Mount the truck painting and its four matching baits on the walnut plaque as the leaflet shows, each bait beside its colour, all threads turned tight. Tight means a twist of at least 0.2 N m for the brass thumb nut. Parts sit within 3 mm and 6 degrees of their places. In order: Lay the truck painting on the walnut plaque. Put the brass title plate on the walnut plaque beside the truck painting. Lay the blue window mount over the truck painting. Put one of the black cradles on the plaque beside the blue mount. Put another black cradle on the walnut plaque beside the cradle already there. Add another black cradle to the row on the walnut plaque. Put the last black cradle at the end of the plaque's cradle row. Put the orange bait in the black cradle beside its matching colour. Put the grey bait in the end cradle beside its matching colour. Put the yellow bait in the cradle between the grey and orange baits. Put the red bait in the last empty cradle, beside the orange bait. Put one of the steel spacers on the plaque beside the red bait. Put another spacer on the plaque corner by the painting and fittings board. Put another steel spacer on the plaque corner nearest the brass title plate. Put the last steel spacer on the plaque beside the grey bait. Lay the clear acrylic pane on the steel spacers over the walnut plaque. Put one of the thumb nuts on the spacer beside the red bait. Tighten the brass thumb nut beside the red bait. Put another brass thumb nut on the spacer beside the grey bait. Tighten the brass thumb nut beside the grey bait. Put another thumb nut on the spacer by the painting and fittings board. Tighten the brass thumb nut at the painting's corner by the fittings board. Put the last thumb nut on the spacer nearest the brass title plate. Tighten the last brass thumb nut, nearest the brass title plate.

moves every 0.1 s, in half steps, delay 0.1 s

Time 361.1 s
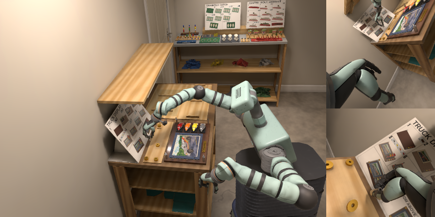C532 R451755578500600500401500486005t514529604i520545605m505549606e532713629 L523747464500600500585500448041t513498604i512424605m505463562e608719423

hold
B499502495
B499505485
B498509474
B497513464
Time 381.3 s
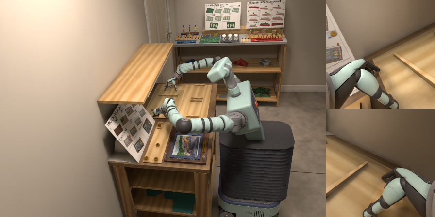C532 R484770750489591459403499522060t512489603i513588604m505537563e586723764 L463770654508591541598501479059t513511603i513415605m505463562e504727559

Rt501500500 Li500496499
R501496496 L502496499i500495498
R500496492 L503496503i500495498
R501496490 L503496505i500495498
R501496490 L503496505
R501496490t503500500 L505496504t502500500
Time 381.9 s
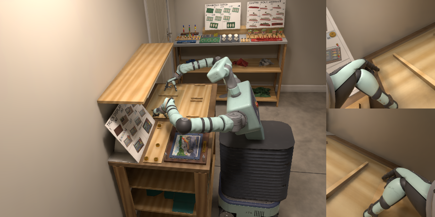C532 R484770749489591459403499522060t511489603i511588604m505537563e586723764 L463770655508591541598501479060t510510603i511412604m505463562e504726559

Ri502502500 L505496504t503500500
R500494492i503502500 Lt504500500i503496499
Rt505501500i504502500 L503496503t506501500i504496499
R499492489t506501500 L503494505
R499484489i505501500 L505484505t507502500i505497499
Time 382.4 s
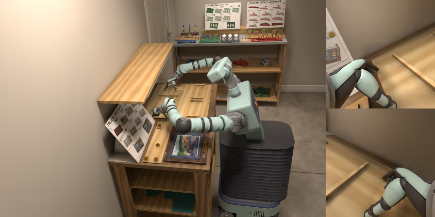C532 R484769749490591459403499523060t510491603i511590603m505537563e586723764 L463769655508591541598501479060t509509603i511410603m505463562e504726560

R501472490t508499500 L505472504i505498500
R501458490t508500500 L505460504t509502500i506499500
R506448487t509500500i506499501 L510448503
R515438485t509502500 L520438502t509502499i506499500
R530440482t510502500i506499501 L538442498t510502499i506499500
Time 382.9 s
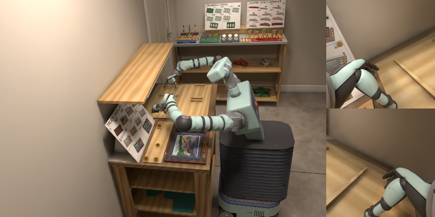C532 R485759748489591459403499523059t510492602i511590603m505537563e588721764 L464759655508591541598501479061t510510603i512410603m505463562e506721559

R555460476t510501500i506499501 L562462493
R572478473t511500500i506498501 L578480489t510502499i506499501
R572488473 L578490489
R568494473t511500500i506498501 L571494491t511502499i507500501
R559496475t511500500i506498501 L565496491500502500500t509501499
